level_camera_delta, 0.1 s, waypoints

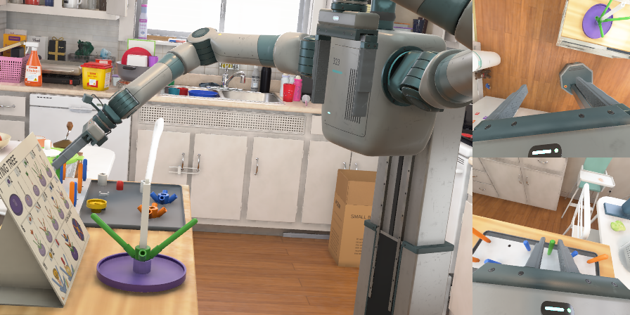R -480 524 2076, -69 71 -12, -17 0 98, 32. L 201 176 1314, 0 100 0, -42 0 91, 128. Camera 1519, 2 22 98, 100 -9 0

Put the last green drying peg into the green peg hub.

R496504499500500500500 L501500501500500500500
